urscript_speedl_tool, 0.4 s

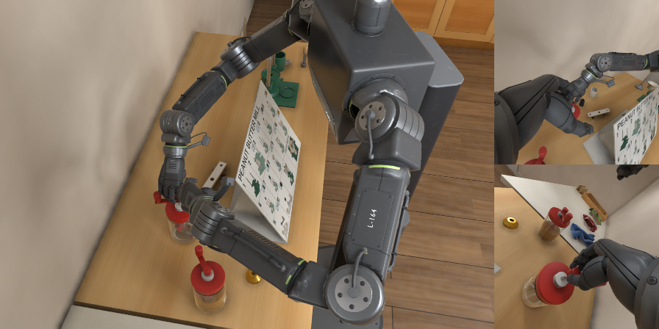R -182 991 767, -3 100 -7, -10 -7 -99, 11, tips 13 28 104, 18 50 105, 3 52 106, -10 45 102, -23 47 92. L -91 834 669, 33 64 69, 91 -1 -42, 60, tips 12 -3 105, 18 -75 106, 4 -75 105, -10 -76 102, -23 -77 91. Base. Camera 1972, 0 75 66, 100 0 0

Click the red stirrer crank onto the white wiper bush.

speedl(in_tool([0.000, -0.002, 0.027, -0.03, 0.01, 0.00]), a=5) # right
rq_move(255) # right
set_thumb([0.000, 0.005, -0.003]) # right
set_index([0.000, -0.005, -0.002]) # right
set_middle([0.000, -0.003, -0.003]) # right
set_ring([0.000, 0.000, 0.000]) # right
set_little([0.000, 0.000, 0.000]) # right
speedl(in_tool([0.001, 0.001, 0.000, 0.00, 0.00, 0.00]), a=5) # left
rq_move(66) # left
set_thumb([0.000, 0.000, 0.000]) # left
set_index([0.000, 0.000, 0.000]) # left
set_middle([0.000, 0.000, 0.000]) # left
set_ring([0.000, 0.000, 0.000]) # left
set_little([0.000, 0.000, 0.000]) # left
set_base([0.000, 0.000, 0.000])
